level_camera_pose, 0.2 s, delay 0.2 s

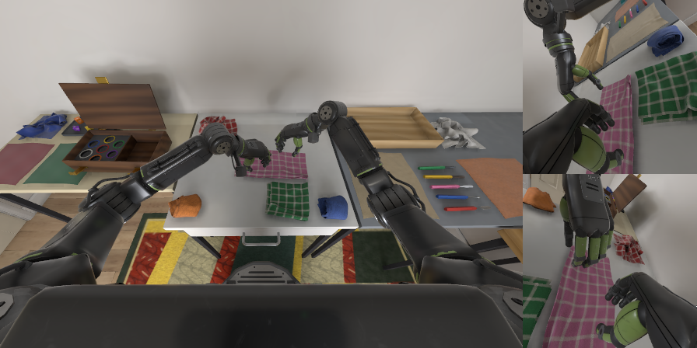R 102 510 463, -3 100 -5, -89 0 46, 40, tips 15 19 125, 21 74 125, 4 75 125, -12 75 121, -27 77 109. L -15 509 388, -2 99 12, -89 4 -45, 40, tips 15 -20 124, 21 -74 125, 4 -75 125, -12 -75 121, -27 -77 109. Base. Head 0 55. Camera 1363, 0 82 57, 100 0 0
R525628366497600495411500546040t500500500i500500500m500500500r500500500l500500500 L496627347498599512411504455040t500500500i500500500m500500500r500500500l500500500 B500500500 E500500

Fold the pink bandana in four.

R519630370498600494403500524040t500499500 L503630349500599514403503478040 E499500
